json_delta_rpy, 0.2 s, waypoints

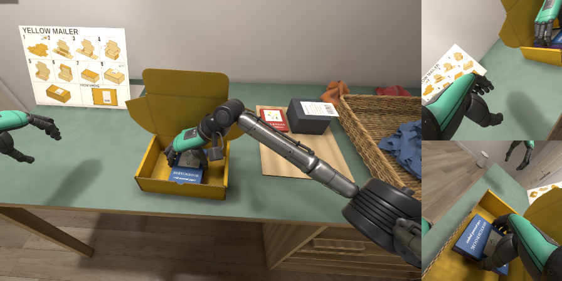R 455 67 860, 0 1 -100, 13 99 1, 85, tips 16 -5 124, 21 95 125, 4 96 125, -13 96 122, -28 94 108. L 440 424 960, 13 -6 -99, -89 44 -15, 60, tips 15 -9 124, 21 -84 125, 4 -84 125, -13 -85 121, -27 -87 109. Base. Head 0 41. Camera 128 0 1319, 68 0 -73, 0 -100 0

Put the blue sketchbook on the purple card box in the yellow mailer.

{"right": {"position": {"x": 0.7, "y": -0.7, "z": -2.1}, "rotation": {"roll": 0.0, "pitch": -0.1, "yaw": 0.0}, "grip": 0.73, "thumb": {"thumb_x": 0.1, "thumb_y": 17.1, "thumb_z": 1.9}, "index": {"index_x": 0.2, "index_y": -10.8, "index_z": 1.0}, "middle": {"middle_x": 0.7, "middle_y": -4.9, "middle_z": 0.0}, "ring": {"ring_x": 0.1, "ring_y": -2.2, "ring_z": 0.1}, "little": {"little_x": 0.0, "little_y": -0.1, "little_z": 0.3}}, "left": {"position": {"x": -0.1, "y": 0.0, "z": 0.1}, "thumb": {"thumb_x": 0.1, "thumb_y": 0.0, "thumb_z": 0.0}, "middle": {"middle_x": 0.0, "middle_y": -0.7, "middle_z": 0.1}, "ring": {"ring_x": 0.0, "ring_y": -0.4, "ring_z": 0.0}, "little": {"little_x": -0.4, "little_y": -0.4, "little_z": 0.1}}}
